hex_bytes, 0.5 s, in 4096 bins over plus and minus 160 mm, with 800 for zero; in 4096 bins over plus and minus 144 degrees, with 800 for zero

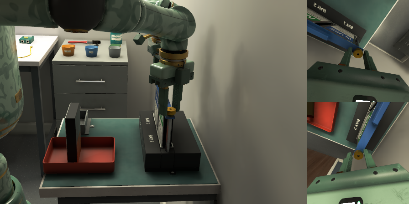R 58 351 794, 0 100 -1, 73 1 68, 35. L 36 354 1041, 0 100 2, -38 -2 92, 35. Base. Camera 1356, 2 39 92, 100 -5 0

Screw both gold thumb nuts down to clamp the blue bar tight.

800800800802801647FF57FF8007FA800801671FF8800800800
